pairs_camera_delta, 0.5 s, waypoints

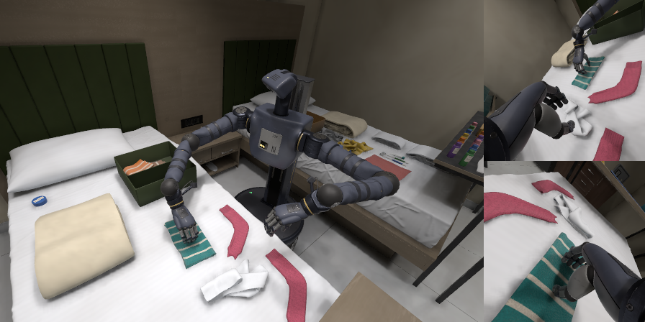R -227 313 987, -5 84 55, 66 44 -61, 52, tips 15 14 124, 21 80 126, 4 80 125, -13 81 122, -28 82 109. L 122 235 803, -24 80 55, 97 18 17, 38, tips 15 -20 124, 21 -73 125, 4 -73 125, -12 -74 122, -28 -76 109. Base. Camera 1437, 7 -83 -56

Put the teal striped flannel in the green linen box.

R: position x=+0 y=+8 z=+6 grip=+1 thumb thumb_x=+0 thumb_y=+0 thumb_z=+0 index index_x=+0 index_y=+0 index_z=+0 middle middle_x=+0 middle_y=+0 middle_z=+0 ring ring_x=+0 ring_y=+0 ring_z=+0 little little_x=+0 little_y=+0 little_z=+0 | L: position x=+0 y=+0 z=+0 thumb thumb_x=+0 thumb_y=+1 thumb_z=+0 middle middle_x=+0 middle_y=+0 middle_z=+0 ring ring_x=+0 ring_y=-1 ring_z=+0 little little_x=+0 little_y=+0 little_z=+0 | base forward=+0 left=+0 turn_left=+0.0
